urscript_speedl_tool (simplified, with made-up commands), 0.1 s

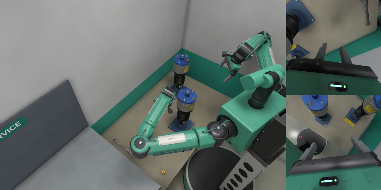R 483 933 974, -32 94 12, -7 -15 99, 110. L 72 1140 856, -21 96 20, -97 -18 -18, 42. Base. Camera 2091, -3 76 65, 100 4 0

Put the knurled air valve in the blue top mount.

right: speedl(in_tool([0.000, 0.000, 0.000, 0.00, 0.00, 0.00]), a=5)
right: rq_move(0)
left: speedl(in_tool([0.162, 0.091, 0.153, 0.00, 0.03, -0.76]), a=5)
left: rq_move(158)
set_base([0.000, 0.000, 0.00])
